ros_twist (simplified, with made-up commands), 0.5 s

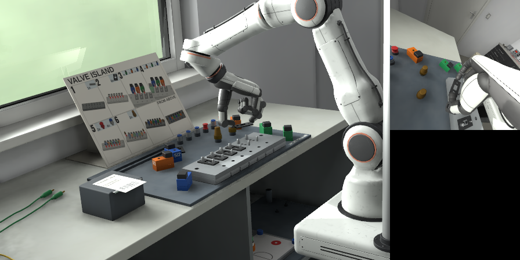R 548 -148 74, 0 -5 -100, -50 -87 4, 29, tips 24 32 156, 23 101 157, 9 63 90, -14 61 80, -31 59 73. Base. Camera -564 1422 656, 61 -74 -29, -78 -62 -8

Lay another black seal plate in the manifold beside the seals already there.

twist: {linear: {x: -0.055, y: 0.071, z: -0.002}, angular: {x: -0.04, y: -0.06, z: -1.35}}
gripper: {position: 0.014}
thumb: {thumb_x: 0.000, thumb_y: 0.000, thumb_z: 0.000}
index: {index_x: 0.000, index_y: 0.000, index_z: 0.000}
middle: {middle_x: 0.000, middle_y: 0.000, middle_z: 0.000}
ring: {ring_x: 0.000, ring_y: 0.000, ring_z: 0.000}
little: {little_x: 0.000, little_y: 0.000, little_z: 0.000}
cmd_vel: {linear: {x: 0.000, y: 0.000}, angular: {z: 0.000}}
